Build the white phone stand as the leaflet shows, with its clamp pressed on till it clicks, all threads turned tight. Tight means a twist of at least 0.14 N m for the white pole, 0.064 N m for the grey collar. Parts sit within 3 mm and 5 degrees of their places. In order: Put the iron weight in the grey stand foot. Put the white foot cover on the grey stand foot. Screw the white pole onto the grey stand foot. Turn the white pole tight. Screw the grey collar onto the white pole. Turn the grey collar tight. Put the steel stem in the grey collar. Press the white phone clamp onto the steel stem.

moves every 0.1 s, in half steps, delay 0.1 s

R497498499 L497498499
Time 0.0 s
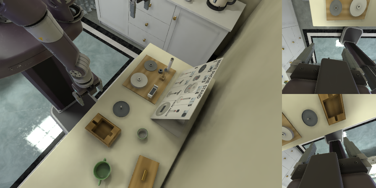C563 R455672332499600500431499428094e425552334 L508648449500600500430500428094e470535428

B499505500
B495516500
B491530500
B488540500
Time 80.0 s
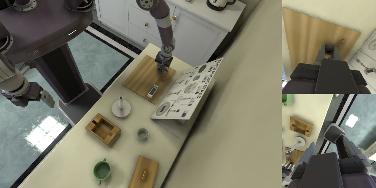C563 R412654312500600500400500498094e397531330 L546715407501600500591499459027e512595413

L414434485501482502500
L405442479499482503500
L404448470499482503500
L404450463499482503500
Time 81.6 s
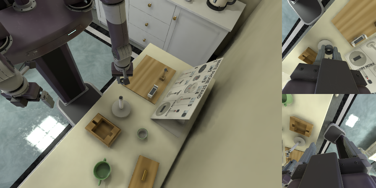C563 R412654312500600500400500498094e397531330 L489681352501600501599499511027e473559376

L494496432498490501500
L499502455
L499504477
hold
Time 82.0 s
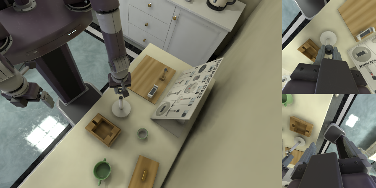C563 R412654312500600500400500498094e397531330 L489681344500600501599500514027e471561371

L498498501
hold
hold
hold
L501498502
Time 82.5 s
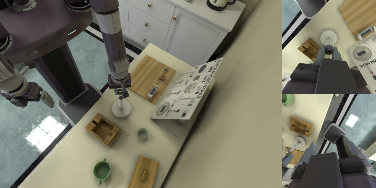C563 R412654312500600500400500498094e397531330 L489681344500600500599500514027e471561371

L502500503
hold
L499498503
hold
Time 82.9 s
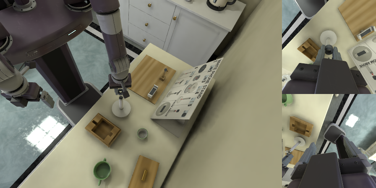C563 R412654312500600500400500498094e397531330 L489681344500600500599500514027e472561371

hold
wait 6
L501500487
L503502472
L503504472
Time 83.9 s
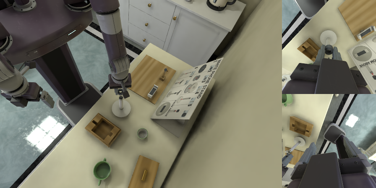C563 R412654312500600500400500498094e397531330 L489681342500600501599500514027e471563370

L502506482
L500506493
hold
hold
